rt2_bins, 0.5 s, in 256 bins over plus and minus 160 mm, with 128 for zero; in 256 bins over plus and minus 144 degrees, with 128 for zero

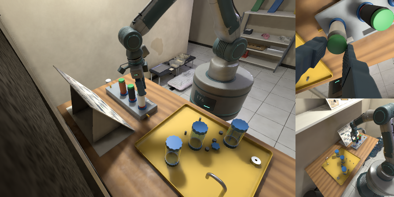R 517 -153 157, -17 -1 -99, -63 -77 11, 33. Base. Camera 857 328 569, -47 -61 -64, -77 63 -4

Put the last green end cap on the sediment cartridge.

0 128 128 119 128 128 128 167 128 128 128
